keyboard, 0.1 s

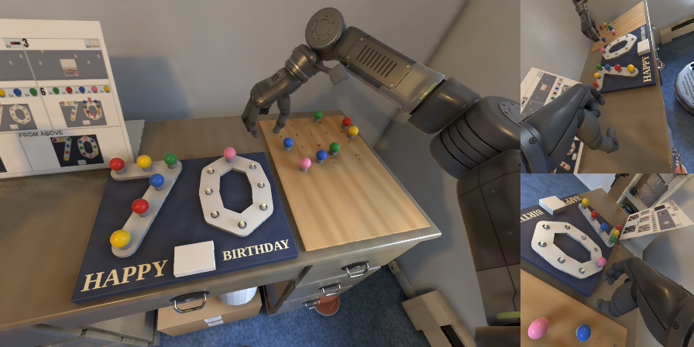R 38 318 421, -1 100 0, -97 0 -24, 37, tips 15 21 124, 23 73 126, 6 73 125, -10 40 66, -21 40 60. L -408 258 118, 0 100 0, -74 0 -68, 32, tips 16 -15 108, 16 -79 109, 6 -44 74, -10 -40 66, -21 -39 59. Base. Head -15 33. Camera 411, 6 75 66, 100 -8 0

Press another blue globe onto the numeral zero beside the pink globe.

R> d17 f5 w8
